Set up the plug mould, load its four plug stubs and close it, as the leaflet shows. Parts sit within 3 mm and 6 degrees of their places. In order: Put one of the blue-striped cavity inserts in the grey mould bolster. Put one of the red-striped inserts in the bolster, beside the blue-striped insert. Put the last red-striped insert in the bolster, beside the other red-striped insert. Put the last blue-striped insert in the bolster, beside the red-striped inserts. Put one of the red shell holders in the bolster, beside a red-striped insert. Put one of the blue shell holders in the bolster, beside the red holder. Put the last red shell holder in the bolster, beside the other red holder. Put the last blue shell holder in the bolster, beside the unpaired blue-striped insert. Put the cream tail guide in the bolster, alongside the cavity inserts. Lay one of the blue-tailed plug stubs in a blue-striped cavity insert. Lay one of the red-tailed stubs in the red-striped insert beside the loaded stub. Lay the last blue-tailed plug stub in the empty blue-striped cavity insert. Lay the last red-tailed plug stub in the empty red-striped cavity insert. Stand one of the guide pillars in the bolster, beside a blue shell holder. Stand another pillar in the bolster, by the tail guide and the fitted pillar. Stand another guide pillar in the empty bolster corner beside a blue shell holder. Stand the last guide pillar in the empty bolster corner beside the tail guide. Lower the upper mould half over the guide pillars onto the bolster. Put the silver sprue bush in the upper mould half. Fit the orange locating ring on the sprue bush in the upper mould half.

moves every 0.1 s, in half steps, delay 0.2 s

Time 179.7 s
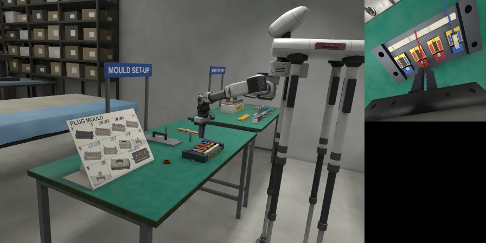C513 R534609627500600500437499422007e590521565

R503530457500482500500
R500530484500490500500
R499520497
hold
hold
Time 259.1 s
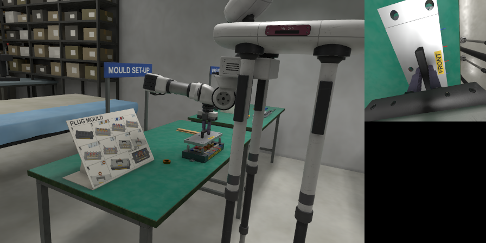C513 R539599621498600500588501452018e465526574

R500508500
R500506500
R500504500
R501500498
hold
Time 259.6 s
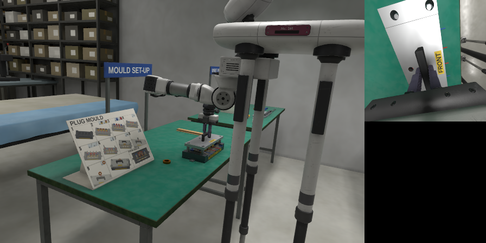C513 R540604620498600500588501452018e465529575

hold
hold
R500500500
R500508500
R500514500
R501512498
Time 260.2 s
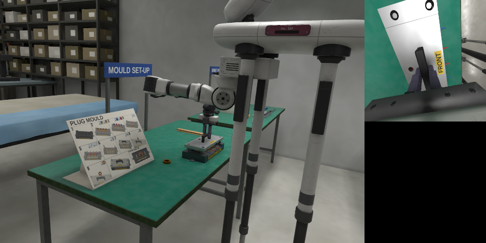C513 R540605620498600500588501452018e465529575

R501512498
R501518498500500500512
R500512500
hold
hold
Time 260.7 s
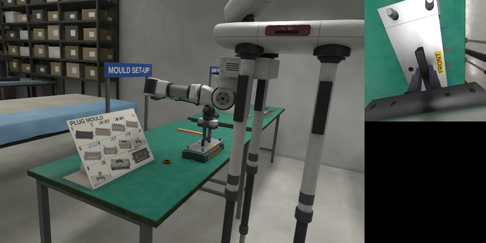C513 R540611620498600500588501452018e466532576

hold
hold
hold
hold
R500480500
R497456501500498500520e496482491
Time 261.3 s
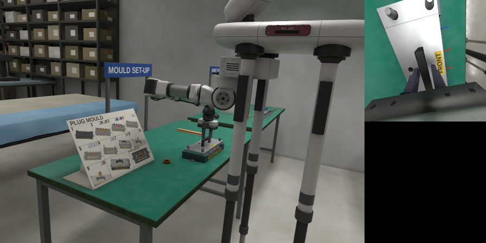C513 R540612620499600500588501452030e466533576

R484432507503490499500e492472474
R467424513504482498500
R438434525504476498500
R413452536504472498500
R397474543505470499500
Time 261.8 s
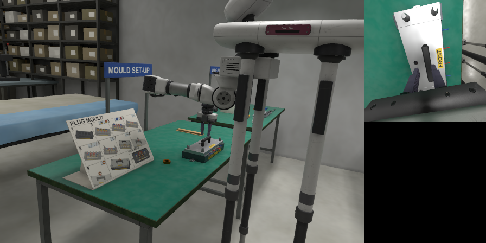C513 R537600622499600501591501458030e464527571

R392488542505470499500
R391496544505470499500
R391498544505470499500
R391500544507472500500
R391500544507472500500
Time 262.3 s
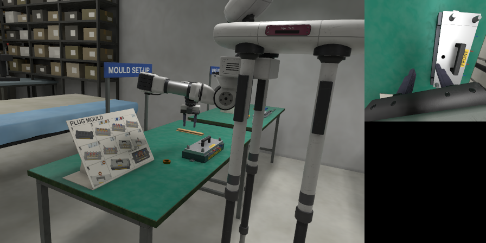C513 R512592632500600505599501483050e460524555

R391500544506470501500
R390500546506470501500e498516496
R391502544506470501500e499514502
R391502544506470501500e500512507
R391500544506470501500
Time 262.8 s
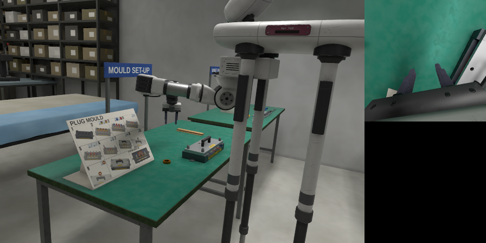C513 R483592643499599511600501509050e459527550

R391498544506470501500
R391500544505470503500
R391502544507470504500
R390502546507472504500
R391506544507472504500
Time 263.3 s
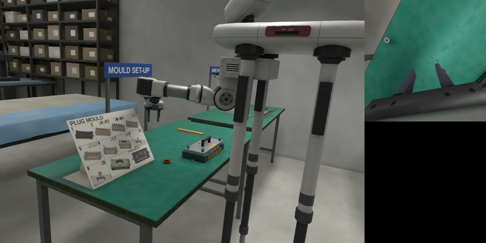C513 R454592654495599515593500536050e460530556

R394516543504470505500
R397530543504470505500
R409552538506470506500
R423574531506470506500
R447584522504474505500
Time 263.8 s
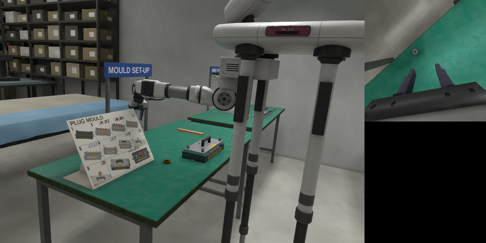C513 R426595664488598517581500559050e463533570

R470584515504478505500
R489570507502484504500
R498548503502490504500
R501524503502496501500
hold
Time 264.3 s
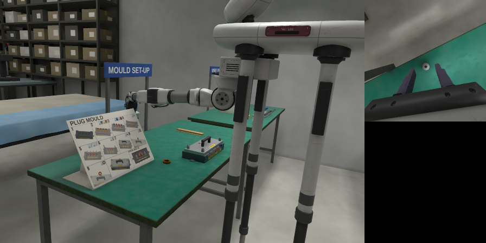C513 R414615669481597517566500575050e469545582

hold
hold
R499516497
R500532496
R502538497
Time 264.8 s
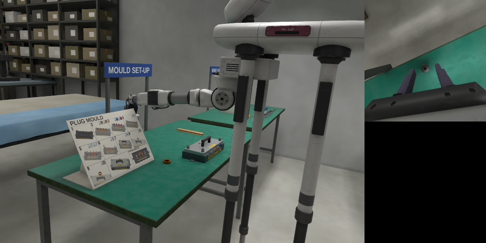C513 R414618669480597517565500576050e469546582

R500528500
R500516500
hold
hold
R500500500499500502460
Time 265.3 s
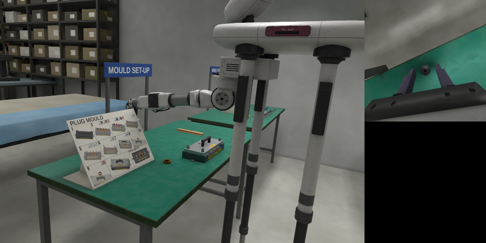C513 R414625669480597517565500576050e470550583

R500500500499500502460
R500500500500500500460
R500500500500500500460
R500500500500500500469
hold
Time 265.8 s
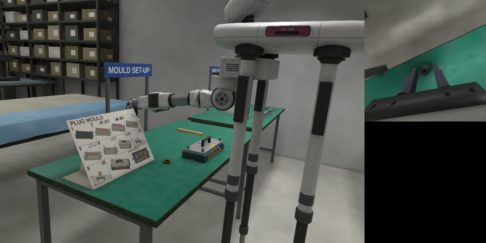C513 R414625669480596517565500576031e470550583

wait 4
R500480500
R503458499
R510434495
R528424489
R553428478501502498500
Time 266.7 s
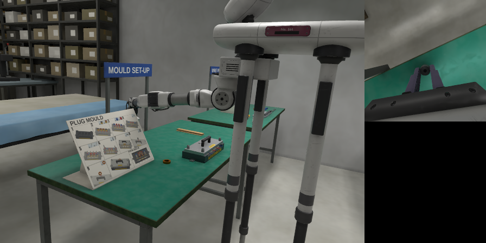C513 R414621669480596517565501576024e469547582

R579442471
R594462464
R601476461498502499500
R602488459e487484445
R604492460
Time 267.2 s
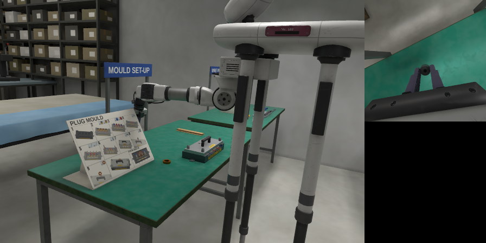C513 R429605663480596518566500575024e462536566

R605496461
R605496461
R604496460501502498500
R604496460
R604496460498502499500e498496487
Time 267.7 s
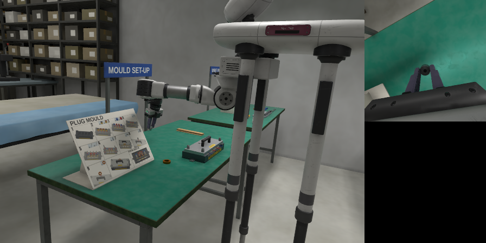C513 R456603653480596517566500575024e460532555

R604496460498502499500
R603496462
R604496460
R605494461
R603494462498502499500
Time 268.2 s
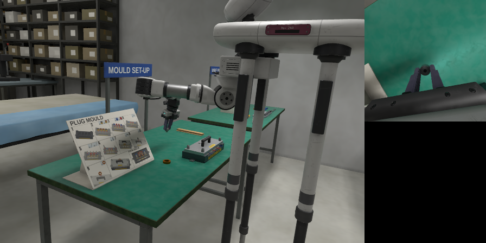C513 R483602643481596518568500574024e459529551

R603496462e505504531
R604496460500502500500e507506539
R604500460e509508550
R600502462500502500500e513510559
R591512466
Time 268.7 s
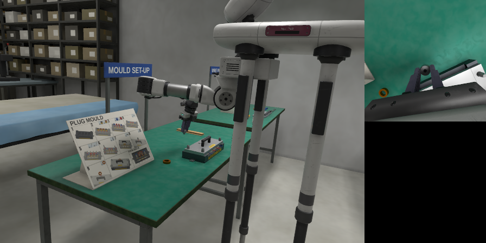C513 R510601633481597518568500573024e460529558

R574522470
R545528483
R519530493
R504520498
hold
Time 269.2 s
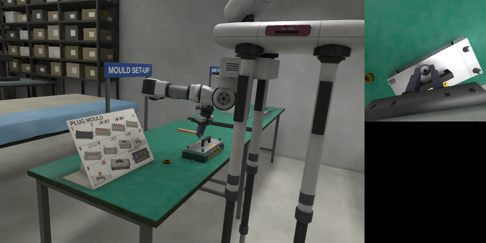C513 R530605625481596518569500572024e464533572

hold
hold
R498510503
R500520504
R500520504
R499514502
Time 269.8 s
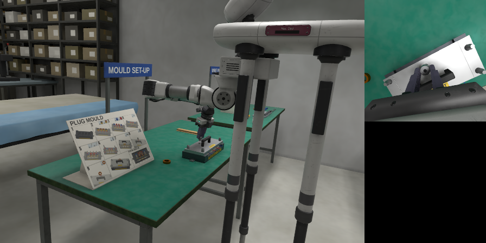C513 R531608625481597518569500572024e464534573

R500510500
R500510500
R500510500
R500510500
R500506500
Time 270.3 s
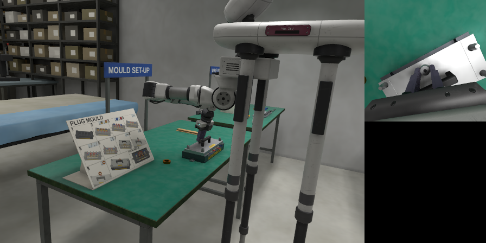C513 R531612625481597518569500572024e465536573

hold
hold
R500506500
R500510500
R500514500
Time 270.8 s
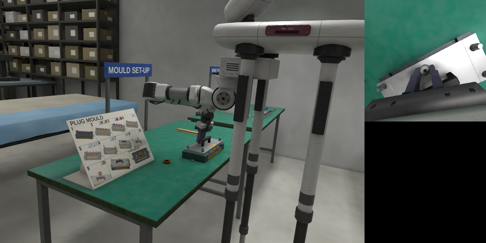C513 R531613625481597518569500572024e465537574

R500514500
R500516500
R500514500
R500510500
R500504500498502499510
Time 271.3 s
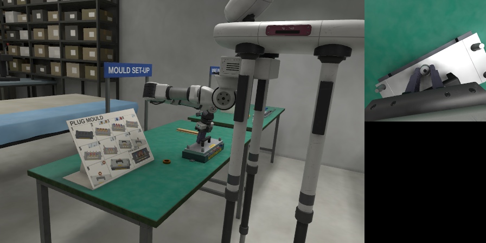C513 R531614625480596519569500572024e465538574

R500502500498502499508
hold
hold
hold
hold
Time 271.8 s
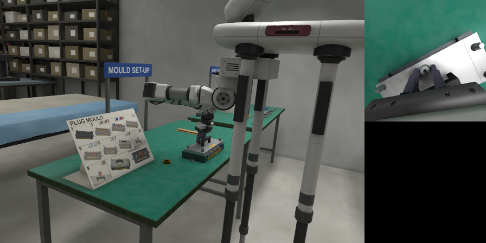C513 R531614625481596518569500572032e465537574

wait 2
R500482500
R495462497498498499534e494484487
R474452484498498496500
R448458471496498495500
R424472459494498494500
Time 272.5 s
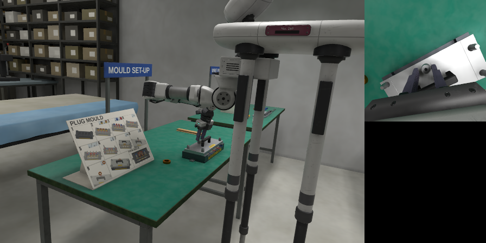C513 R530610625481597517569501572032e464536573

R411486451494498491500
R408498444492498490500e488486355
R412504437494498491500e502490358
R419508430492498493500e510490364
R425510424492498493500
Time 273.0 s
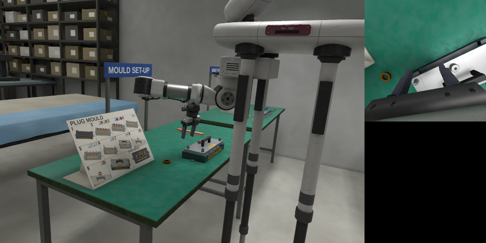C513 R510605612488599511568500573066e459529543

R433512417492496493500
R439518412492496493500
R446524409492498493500
R452532410494498491500
R461542425492498493500
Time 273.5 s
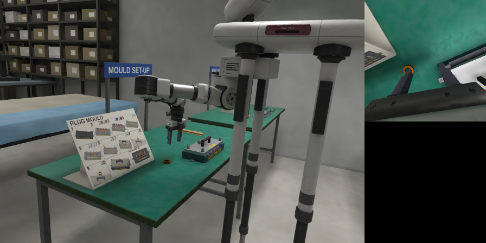C513 R492608591495600505566500575066e465525509

R472550446492498493500e522522460
R485548470
R493538489
R499520497
hold
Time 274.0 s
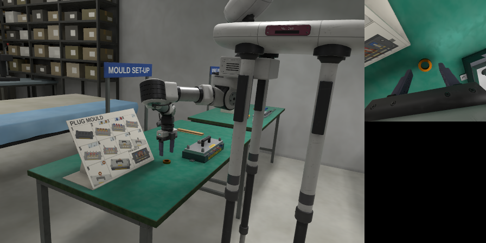C513 R484619576500600501565499576066e473528493

hold
hold
R503512499
R505524496
R505530496498498499500
R504528498
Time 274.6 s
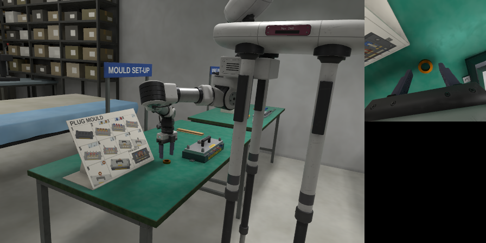C513 R485622576500600500565500576066e473530493

R503526499
R501520498
R500512500
R500504500
hold
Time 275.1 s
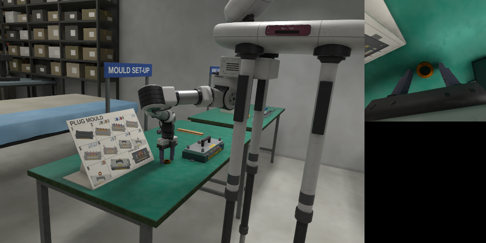C513 R485629575501600500564500576066e472534494

R500498500500500500460
R500500500500500500460
R500500500500500500460
R500500500500500500460
R500500500500500500460
R500500500500500500490
